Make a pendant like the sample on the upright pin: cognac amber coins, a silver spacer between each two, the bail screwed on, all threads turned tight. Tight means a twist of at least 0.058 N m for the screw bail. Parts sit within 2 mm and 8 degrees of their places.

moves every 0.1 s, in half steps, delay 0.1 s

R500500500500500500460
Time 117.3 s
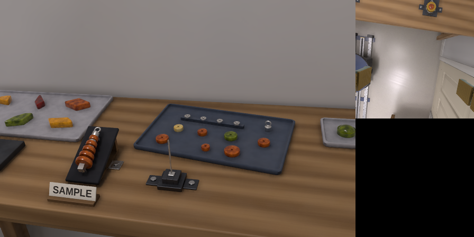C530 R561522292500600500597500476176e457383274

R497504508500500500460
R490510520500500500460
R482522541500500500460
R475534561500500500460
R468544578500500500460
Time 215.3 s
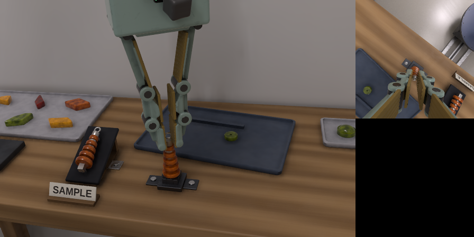C530 R491575374500600500402500482012e443392330

R500500500500584500500
R500500500500578500500
R500500500501568498500
R500500500500552500500
R500500500500536500510
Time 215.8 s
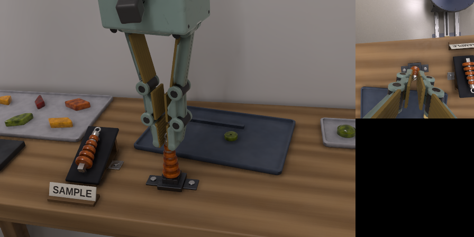C530 R491575374500600500412500548012e443392330

R502500501500518500508
R500500500
hold
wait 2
R500490500
R500476500500500500540
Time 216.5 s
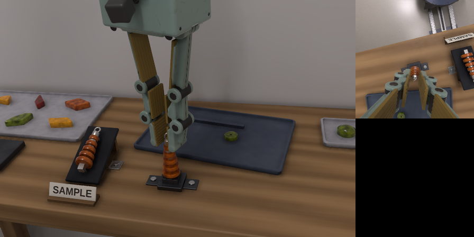C530 R491575374500600500418500558020e443392330

R500454500500500500540
R500436500500500500540
R500422500500500500540
R500416500500500500540
R500424500499500502540
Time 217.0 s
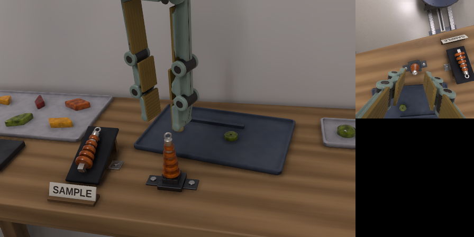C530 R491563374501600501418500558050e436386324

R500438500
R502458501
R500474500
R502490501
hold
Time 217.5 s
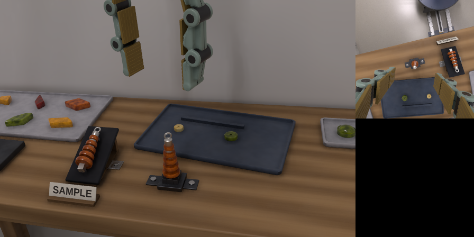C530 R491548374500600500418500558090e430379318

hold
hold
hold
hold
hold
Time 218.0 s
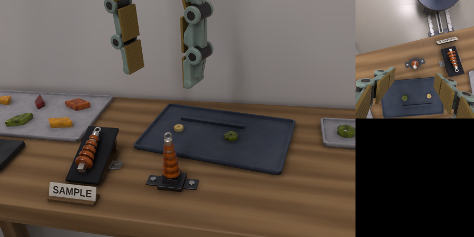C530 R491548374500600500418500558090e430379318

hold
hold
hold
hold
hold
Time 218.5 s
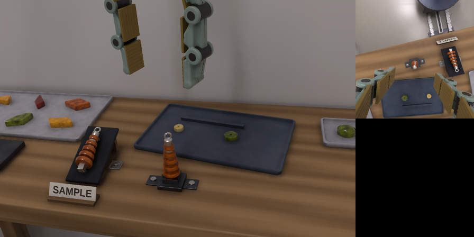C530 R491548374500600500418500558090e430379318

done
